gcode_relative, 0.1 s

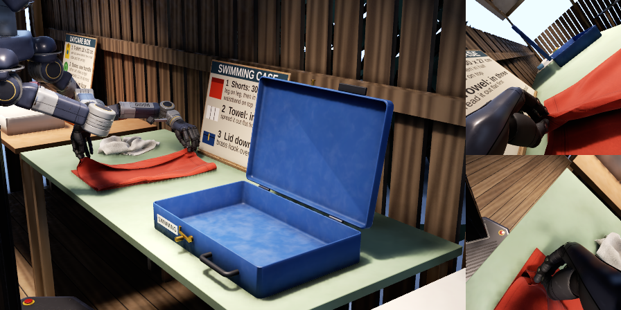R 207 155 73, 21 -30 -93, -54 76 -36, 0, tips 14 55 118, 23 46 122, 4 59 126, -13 50 122, -28 52 109. L 604 304 55, 29 -40 -87, -50 71 -49, 0, tips 17 -50 119, 22 -61 126, 4 -55 125, -12 -51 122, -28 -52 109. Base. Camera 793 -2045 716, 0 96 -28, 100 0 -1

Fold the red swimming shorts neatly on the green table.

T1 G91 G1 X-3.4 Y6.0 Z-7.9 A-0.6 B-0.5 C0.0 S0.0
T2 G91 G1 X-1.2 Y2.1 Z-3.4 A-0.7 B-0.5 C0.0 S0.0
